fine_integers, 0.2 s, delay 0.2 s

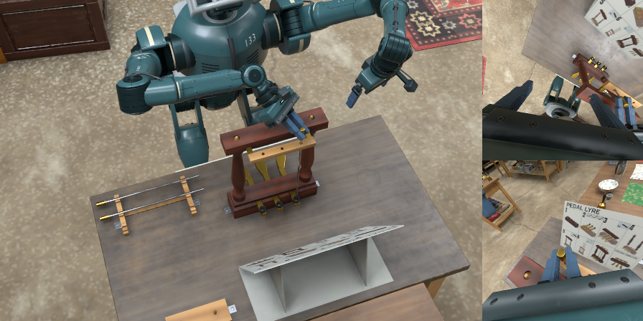R 450 98 397, 59 49 -64, 64 -77 0, 13. L 425 287 464, -24 -9 -97, 34 -94 0, 110. Base. Camera 1405 -355 1750, -56 16 -82, 31 95 -2
44966,9756,39705,-24552,-8861,-11489,1276,42543,28725,46390,30249,5381,-3883,11000,0,0,0

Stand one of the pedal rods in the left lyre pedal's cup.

44964,9778,37454,-24550,-8872,-11474,0,42544,28717,46390,30250,5382,-3885,11000,-2,-1,0
